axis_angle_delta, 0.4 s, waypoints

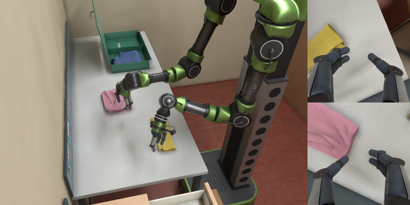R 610 -183 900, 6 -13 -99, -53 83 -15, 48, tips 0 -33 146, 12 32 147, -12 32 147. L 496 167 902, 6 6 -100, 67 74 9, 44, tips 0 31 146, 12 -30 147, -12 -30 147. Base. Camera 735 1053 1953, -18 -74 -65, -97 24 1

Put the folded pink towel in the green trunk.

right position: 1.9 -3.5 -1.6; rotation: -0.07 -0.05 -1.00 23.1; gripper: 5.0; thumb: 0.0 -0.1 0.0; index: 0.0 0.1 0.0; middle: 0.0 0.2 0.0
left position: -1.8 3.9 -0.2; rotation: 0.04 -0.01 1.00 28.5; gripper: 4.4; thumb: 0.0 0.0 0.0; middle: 0.0 0.0 0.0
